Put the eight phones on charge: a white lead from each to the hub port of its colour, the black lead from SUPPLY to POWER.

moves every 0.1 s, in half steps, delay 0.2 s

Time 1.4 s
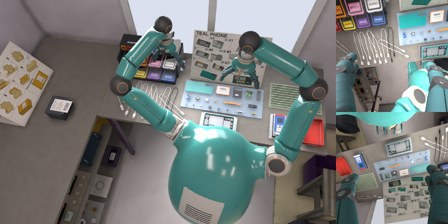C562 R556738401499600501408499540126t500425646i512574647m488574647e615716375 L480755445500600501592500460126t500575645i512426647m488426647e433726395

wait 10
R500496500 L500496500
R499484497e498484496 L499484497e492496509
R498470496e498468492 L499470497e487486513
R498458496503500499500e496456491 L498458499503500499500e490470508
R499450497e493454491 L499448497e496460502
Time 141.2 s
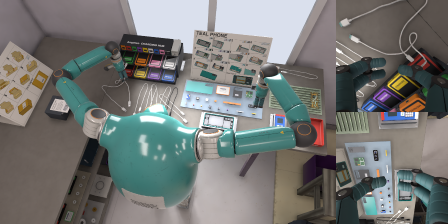C562 R586794410499600500480500402018t500482629i512517630m488517631e602731337 L406815470500600496463504593020t500519629i512482631m488482631e352749422

L507514465501572498500
L507516465501574498500
L509516466500574496500
L510516464500574496500
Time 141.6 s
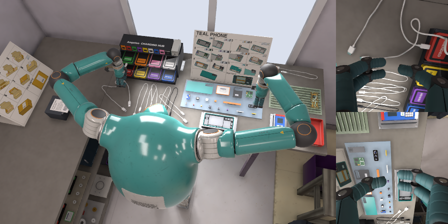C562 R586794410500600500480500402018t500482629i512517630m488517631e602731337 L407818462499600497518503598020t500519629i512482631m488482631e350749419

L508516463499574497500
L509516461499574497500
L509518461499574497500
L509522461499574497500e496500495
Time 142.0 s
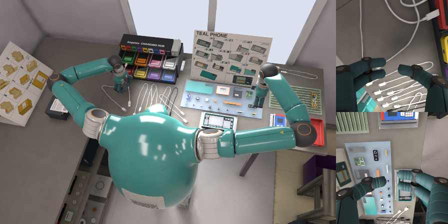C562 R586794410500600500480500402018t500482629i512517630m488517631e602731337 L409821455499600498568502573020t500519629i512482631m488482631e347750417

L509524461498570496500
L509528466499562497500
L507532472498552499500
L505530484498538499500
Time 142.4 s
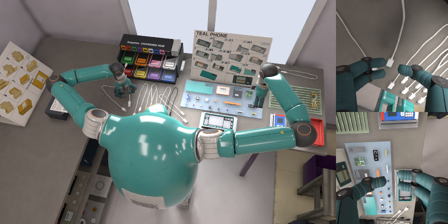C562 R586793410500600500480500402018t500482629i512517630m488517631e602731337 L411826446500600498597501526020t500519629i512482631m488482631e346750416

L501526494498526499500
L500516500500514500500
hold
hold
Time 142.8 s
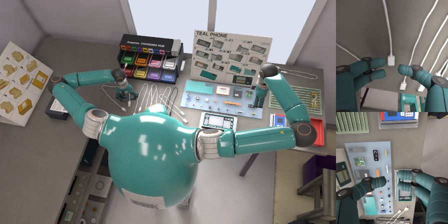C562 R586794410500600500480500402018t500482629i512517630m488517631e602731337 L412833442499600497600500495020t500519629i512482631m488482631e347754416

hold
L497518501498494499500
L496536500498488499500
L497540498501488498500
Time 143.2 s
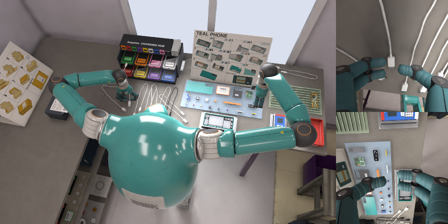C562 R586793410500600500480500402018t500482629i512517630m488517631e602731337 L412834442499600497600500494020t500519629i512482631m488482631e347754416

L498532499501490498500
L498520499
L500506500500498500500
hold
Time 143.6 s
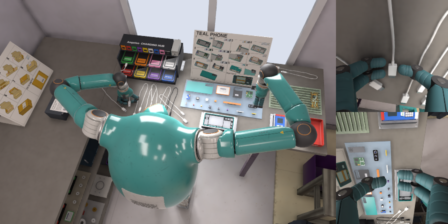C562 R586794410500600500480500402018t500482629i512517630m488517631e602731337 L412841442501600496600499502020t500519629i512482631m488482631e347758415

hold
L500502500
L502504501
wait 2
Lt500496500i500503501m500504500
L500504500i500504501m500505500
Lt500496500i500504501m500505500
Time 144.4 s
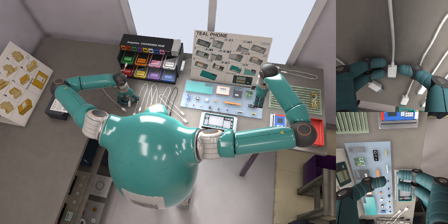C562 R586794410500600500480500402018t500482629i512517630m488517631e602731337 L412842442500600496600500502019t500519629i512483630m488482631e347759415

Lt500497500i500504501m500505500
L501504498t500502500i500504501m500499500
Li500504501m500499500
Li500504501
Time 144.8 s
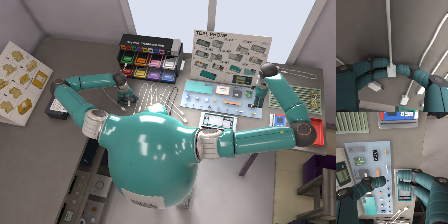C562 R586794410500600500480500402018t500482629i512517630m488517631e602731337 L412842442501600497600500502011t500515629i512487630m488486631e347759415

Li500504501
Li500504501
Li500504501
Lt500496499i500501500m500502499
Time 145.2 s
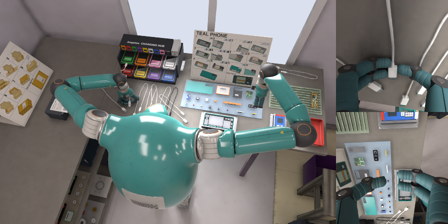C562 R586794410500600500480500402018t500482629i512517630m488517631e602731337 L412842442501600497600500502012t500517629i512491630m488485630e347759415

Lt500491496i500504497m500506497
Lt500487493i500507495m500510495
Lt500487493i500509495m500510495
hold
